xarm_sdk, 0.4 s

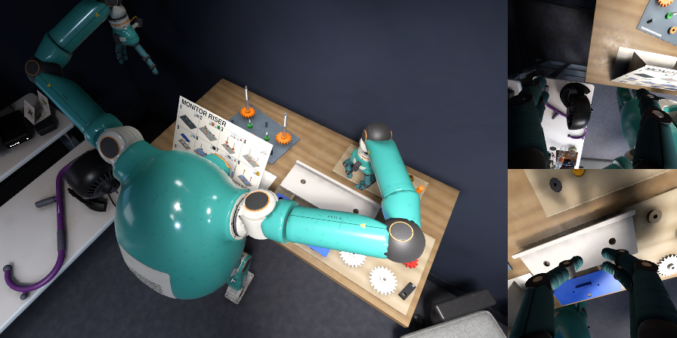R 369 -425 1016, 1 -2 -100, -39 -92 1, 27, tips 0 -23 145, 12 21 147, -12 21 147. L 332 410 1216, -1 -1 -100, 0 -100 1, 126, tips 0 75 145, 12 -74 147, -12 -74 147. Base. Camera -222 -386 1876, 46 28 -84, 48 -88 -3
right.set_servo_cartesian([369.4, -425.4, 1015.5, 179.2, -0.9, -23.1])
right.set_gripper_position(182)
right.move_thumb(0.0, -22.7, 145.4)
right.move_index(11.5, 21.4, 146.7)
right.move_middle(-11.5, 21.4, 146.9)
left.set_servo_cartesian([331.9, 409.7, 1215.9, 179.6, 0.4, -0.1])
left.set_gripper_position(850)
left.move_thumb(0.0, 75.1, 145.4)
left.move_index(11.5, -74.0, 146.6)
left.move_middle(-11.5, -74.0, 146.6)
base.move(0.0, 0.0, 0.0)

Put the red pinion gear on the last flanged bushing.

right.set_servo_cartesian([327.9, -516.3, 993.4, 179.4, -0.7, -25.1])
right.set_gripper_position(183)
right.move_thumb(0.0, -22.3, 145.3)
right.move_index(11.5, 21.2, 146.6)
right.move_middle(-11.5, 21.5, 146.8)
left.set_servo_cartesian([332.0, 409.7, 1215.8, 179.6, 0.5, -0.1])
base.move(-0.1, 0.0, 0.0)
